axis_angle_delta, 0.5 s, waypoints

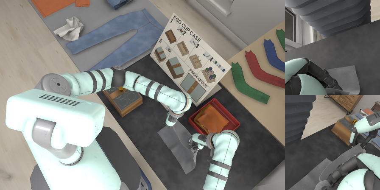R 417 -147 162, -18 -15 -97, -15 98 -12, 0, tips 16 36 103, 17 49 105, 3 47 104. L 420 24 161, 41 30 -86, 71 50 50, 0, tips 13 -37 103, 18 -45 104, 3 -46 105. Base. Camera 87 -229 1228, 24 36 -90, 82 -57 0

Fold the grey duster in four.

right position: 0.6 0.3 1.2; rotation: -0.66 0.58 0.48 1.6; thumb: -0.1 1.3 -0.5; index: 0.0 -1.1 -0.4; middle: 0.0 -0.3 -0.1
left position: 0.7 0.4 1.3; rotation: 0.33 0.94 0.12 1.1; thumb: 0.2 -1.2 -0.6; index: -0.1 0.8 -0.3; middle: 0.0 0.4 -0.2
base: 0.0 0.0 0.0
